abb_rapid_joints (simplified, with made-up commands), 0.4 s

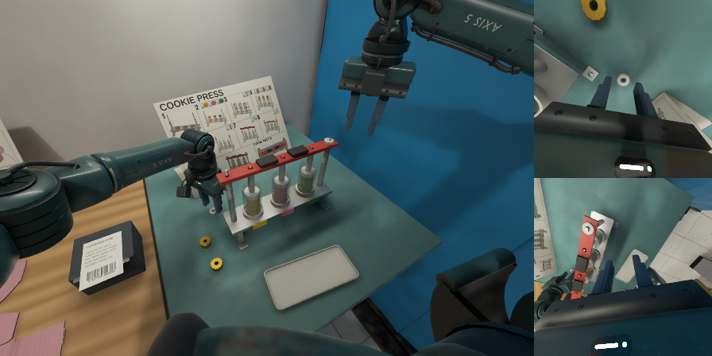R joints 120 63 -100 99 -74 104 -98, 431 -340 297, 0 0 -100, -71 -70 0, 33. L joints 84 -3 -106 46 -84 75 -2, 564 -15 33, 1 0 -100, 78 62 1, 40. Torso joints 376. Base. Head -19 41. Camera 109 -27 512, 71 -24 -66, -33 -95 0
T_ROB_R: MoveAbsJ [119.9,63.4,-100.3,99.2,-74.1,104.2,-98.1], v10, fine, tool0;
T_ROB_R: g_MoveTo 33.4;
T_ROB_L: MoveAbsJ [84.4,-3.4,-105.7,45.7,-83.6,74.9,-2.4], v10, fine, tool0;
T_ROB_L: g_MoveTo 39.5;
Set_torso [376.2];
Set_base [0.0,0.0,0.0];
Set_head [-19.0,41.3];

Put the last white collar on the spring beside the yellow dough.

T_ROB_L: MoveAbsJ [82.8,-3.9,-106.1,44.1,-84.1,73.7,-3.2], v40, fine, tool0;
Set_base [0.0,-0.2,0.0];
Set_head [-19.2,41.3];
